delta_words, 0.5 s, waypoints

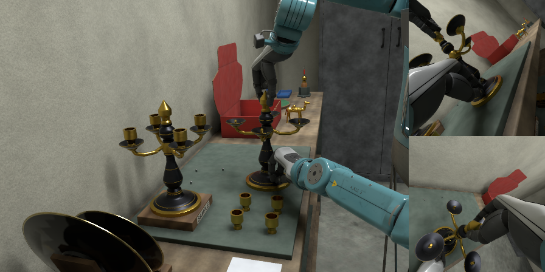R 135 176 826, 0 100 0, -33 0 94, 12, tips 15 28 124, 15 65 125, 6 45 62. L 152 366 781, -22 77 60, 26 64 -72, 0, tips 15 -44 123, 21 -51 126, 4 -48 124. Camera 408, -2 30 95, 100 8 0

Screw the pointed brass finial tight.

R left 1 away 1 ccw 27 open 5t500497500i500503500m500500500 L left 2 down 8 away 1 tipaway 0t502490495i499510495m500503498
